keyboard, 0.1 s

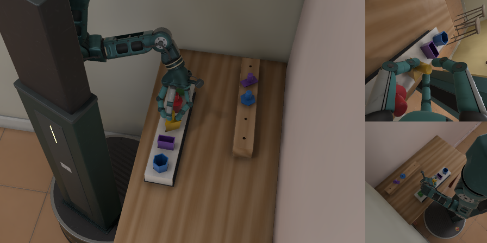R -34 1350 935, -16 67 -73, -92 -37 -14, 32, tips 0 -25 152, 20 11 151, -22 13 152. Base. Camera 2247, 0 83 56, 100 0 0

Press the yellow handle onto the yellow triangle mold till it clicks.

> d1 r2 z5 thumb 0 -1 0 middle -1 1 0
